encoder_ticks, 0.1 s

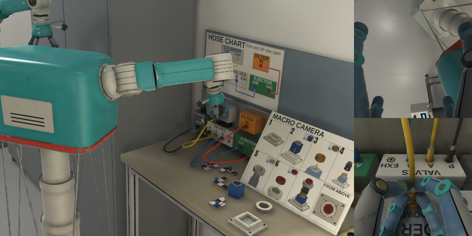R joints 72 79 -86 90 82 -63 19, 517 -486 164, 23 -15 -96, 96 23 19, 12, tips 0 -11 122, 11 0 122, 0 14 123, -15 0 123. L joints 100 63 -46 133 -50 102 11, 240 178 428, 0 0 -100, 0 -100 0, 126, tips 0 73 123, 73 0 123, 0 -73 123, -73 0 123. Torso joints 555. Camera -1181 -843 835, 88 28 -37, 32 -95 3
2872,2942,1067,3072,2980,1334,2263,12,0,-11,122,11,0,122,0,14,123,-15,0,123,3182,2760,1526,3560,1481,3209,2173,126,0,73,123,73,0,123,0,-73,123,-73,0,123,555

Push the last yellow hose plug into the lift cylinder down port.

2873,2944,1067,3079,2977,1333,2267,14,0,-18,123,17,0,122,0,17,122,-17,0,122,3181,2761,1527,3561,1481,3208,2174,126,0,73,123,73,0,123,0,-73,123,-73,0,123,555
